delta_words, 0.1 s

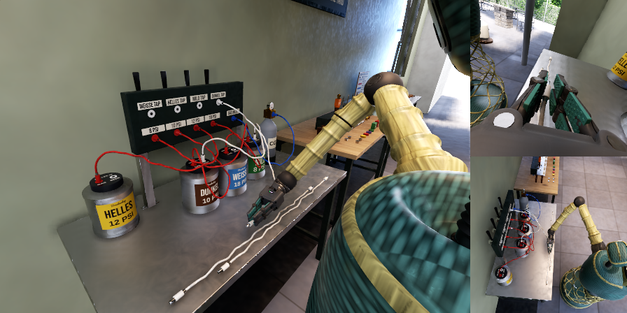R 71 543 692, -65 27 -71, -74 0 67, 14. Base. Camera 638, 0 39 92, 100 0 0

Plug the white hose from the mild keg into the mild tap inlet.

R right 6 up 52 away 16 tipnear 6 cw 10 tipleft 4 close 14 B500500500
